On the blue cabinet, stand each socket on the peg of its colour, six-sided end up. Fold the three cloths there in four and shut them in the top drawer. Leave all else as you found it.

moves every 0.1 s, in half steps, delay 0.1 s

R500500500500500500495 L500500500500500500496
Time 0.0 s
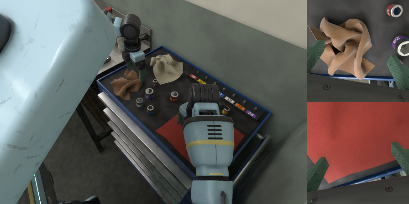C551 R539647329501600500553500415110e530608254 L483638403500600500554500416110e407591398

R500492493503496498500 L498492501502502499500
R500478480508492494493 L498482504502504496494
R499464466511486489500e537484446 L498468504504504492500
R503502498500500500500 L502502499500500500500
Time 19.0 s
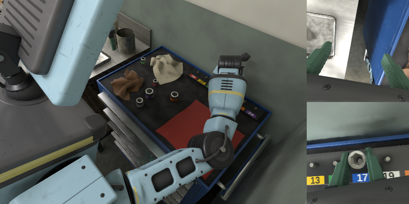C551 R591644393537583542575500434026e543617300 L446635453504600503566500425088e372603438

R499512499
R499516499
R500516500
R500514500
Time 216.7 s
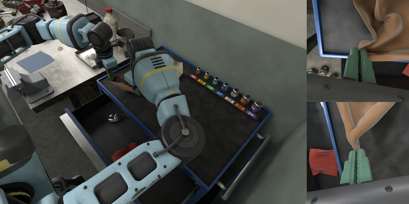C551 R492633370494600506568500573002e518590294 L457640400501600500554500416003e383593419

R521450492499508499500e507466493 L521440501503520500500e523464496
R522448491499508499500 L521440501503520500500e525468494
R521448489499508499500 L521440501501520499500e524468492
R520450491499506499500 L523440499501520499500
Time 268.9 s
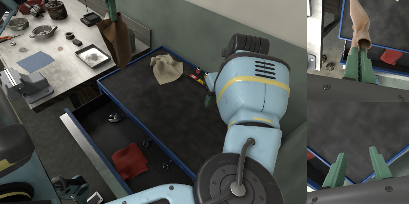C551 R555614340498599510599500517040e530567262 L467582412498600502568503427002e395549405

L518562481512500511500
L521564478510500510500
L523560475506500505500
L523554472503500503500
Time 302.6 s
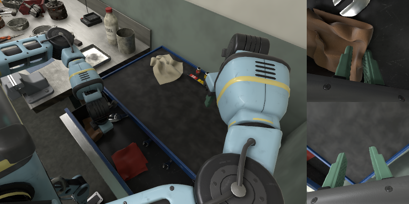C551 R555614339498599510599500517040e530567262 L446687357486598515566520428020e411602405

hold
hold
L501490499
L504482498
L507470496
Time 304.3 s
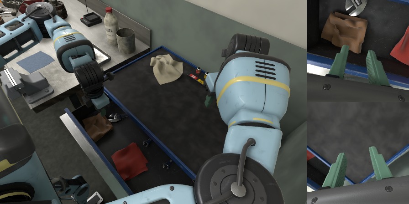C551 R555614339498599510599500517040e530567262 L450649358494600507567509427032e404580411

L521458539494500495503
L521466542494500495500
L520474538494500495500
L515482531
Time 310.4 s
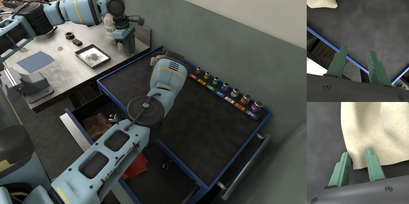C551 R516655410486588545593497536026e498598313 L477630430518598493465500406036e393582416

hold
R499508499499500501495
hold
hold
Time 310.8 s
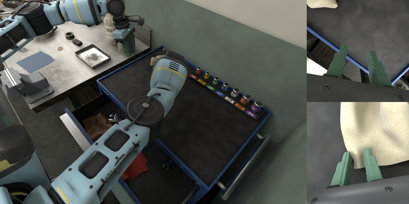C551 R516655410486588545593497536022e498598313 L477630430518598493465500406036e393582416

hold
R499508499499500501495
hold
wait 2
R497508497497500500496
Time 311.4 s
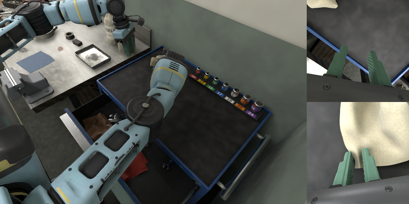C551 R516655410486588545593497536017e498598313 L477630430518598493465500406036e393582416

hold
hold
hold
R499506499499500501496
hold
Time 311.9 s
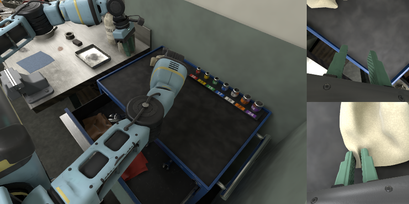C551 R516655410486589544593497536013e498598313 L477630430518598493465500406036e393582416

hold
hold
R497506500500500500497
hold
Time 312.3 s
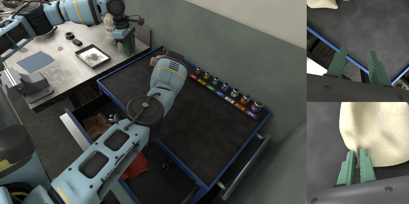C551 R516655410486589544593497536003e498598313 L477630430518598493465500406036e393582416

R499506499499500501504
hold
R499506499499498501495
hold
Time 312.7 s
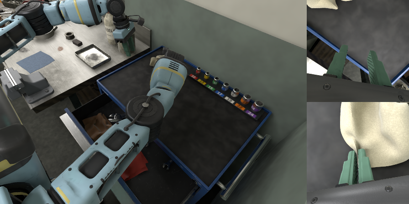C551 R516655410486589544593497536004e498598314 L477630430518598493465500406036e393582416

R500506500500500500500
hold
hold
hold
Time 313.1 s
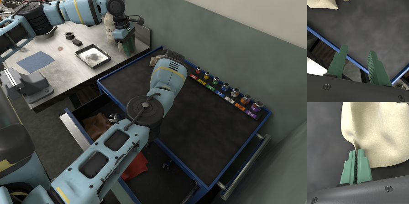C551 R516655410485588545593497536002e498598314 L477630430518598493465500406036e393582416

R499504499
R497500497497498500500
R494492495496494502500
R491484495496494502500
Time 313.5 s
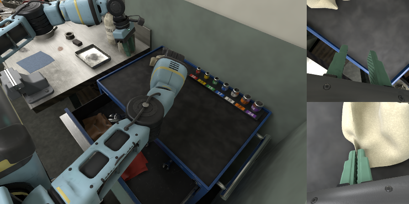C551 R515655409484589543592498538002e498597314 L477630430518598493465500406036e393582416

R491482495497494500500
R491482495497492500500 L500500500
R496486496497494500500
R496492499499496501500
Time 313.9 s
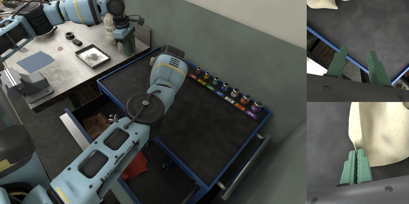C551 R513651408482590540591499542002e498595314 L477630430518598493465500406036e393582416

R496498499499498501500
hold
hold
R500500500
hold
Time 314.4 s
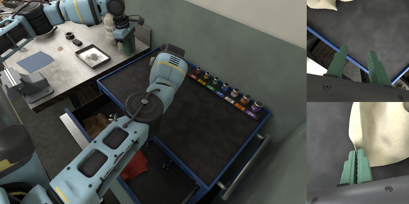C551 R513650408482590539590500543002e497595314 L477630430518598493465500406036e393582416

R499500499
R494500495
R490498488499498499500e529490481
R482496478e542484470
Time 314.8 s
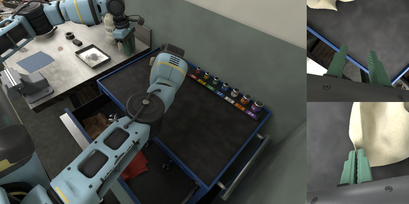C551 R512650408482590539590500543002e501594312 L477630430518598493465500406036e393582416

R475496471497498500500e543486466
R471496464494496500500e543486463
R466496457493496499500e540484463 Le499494501
R466494454494496497500e537482463
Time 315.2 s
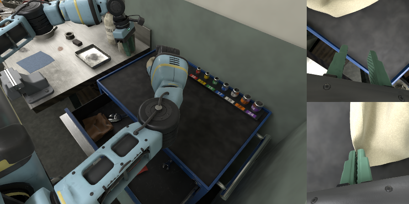C551 R506649401482591536589500545002e511590304 L477630430518598493465500406036e393582416

R467490456496496499500e530480465
R470500453494494500500
R474500451493494499500
R480500448494496497500
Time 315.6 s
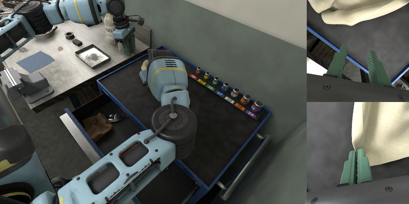C551 R499648391482593533588500548002e517587296 L477630430518598493465500406036e393581416

R483500443494496497500
R490500438494496497500
R495500438494496497500e523482461
R502502442494496497500e520482461
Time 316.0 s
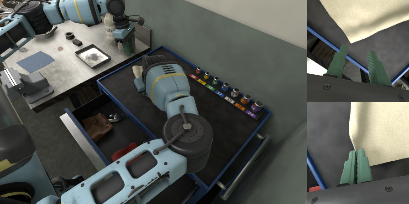C551 R496648378484594529587499550002e523583287 L477630430518598493465500406036e393581416

R508502445494496497500
R514502447
R520502450
R521502451
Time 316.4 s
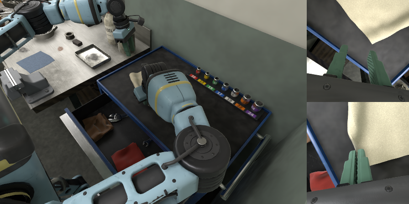C551 R498648366485595526586499552002e527582277 L477630430518598493465500406036e393581416

R523504453
R526504458
R523504467e510496466
R518504475
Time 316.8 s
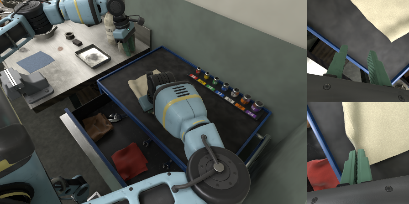C551 R504649356485595526586499552002e531582268 L477630430518598493465500406036e393581416

R512502484
R507502493499500501500
hold
R500500500
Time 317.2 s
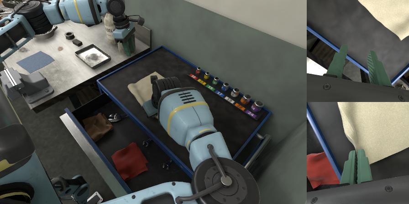C551 R506649353485595525586500552002e531582266 L477630430518598493465500406036e393581416

hold
hold
R499504499499496499500
R498508496497494497500
R497516494497490497500
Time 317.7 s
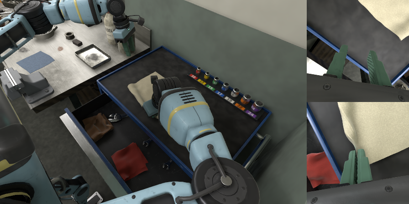C551 R506650353485596524585500553002e531582266 L477630430518598493465500406036e393581416

R496518493494488497500
R497516492494490497500
R498510496497494497500
R500506497499496499500
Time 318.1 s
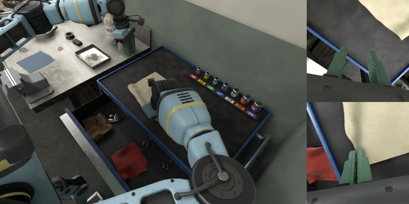C551 R505653351485597520581500559002e531583268 L477630430518598493465500406036e393581416

R499502499500498500500
hold
R500500500
R501500501500500500510
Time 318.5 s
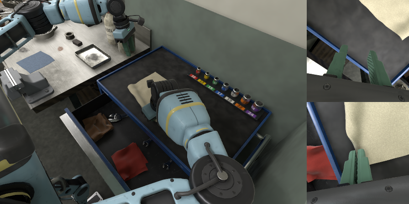C551 R505654351485597520580500560002e531584268 L477630430518598493465500406036e393581416

R500500500500500500508
hold
hold
R500500500500500500510
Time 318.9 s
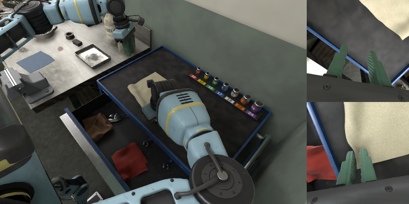C551 R505654351485597520580500560010e531584268 L477630430518598493465500406036e393581416

hold
hold
hold
R500500500500500500510
